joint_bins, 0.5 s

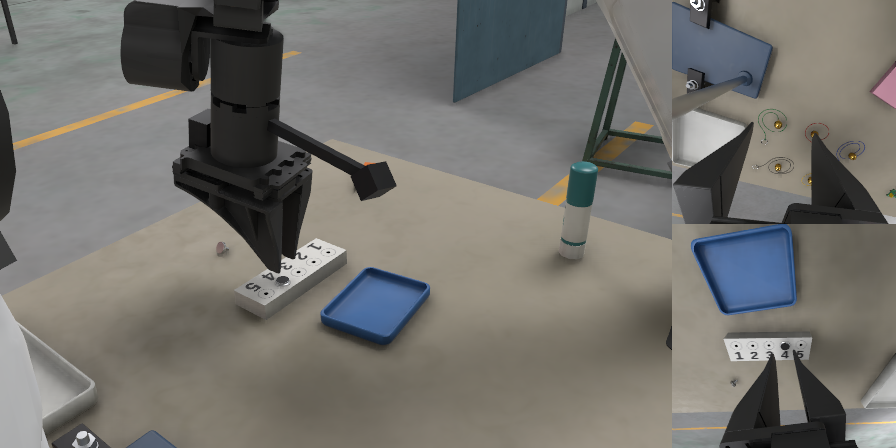R joints 28 32 80 60 93 22, 410 -104 46, 15 2 -99, -10 100 1, 23. L joints 0 26 72 83 90 2, 399 300 124, -1 1 -100, -3 100 1, 75. Camera 65 312 376, 49 -72 -49, -84 -55 -4

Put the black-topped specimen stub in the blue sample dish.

129 130 130 124 128 129 79 128 128 128 128 128 128 255
